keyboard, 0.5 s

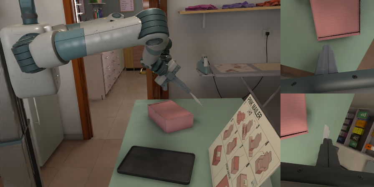R 214 402 1157, 71 68 17, 67 -73 15, 0. L 121 459 1376, 0 100 0, -93 0 -36, 0. Base. Camera 610, -2 33 94, 100 6 0

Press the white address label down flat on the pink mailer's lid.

R> a80 f25 w46 i1 q6 l2 L> d14 f3 s25 j1
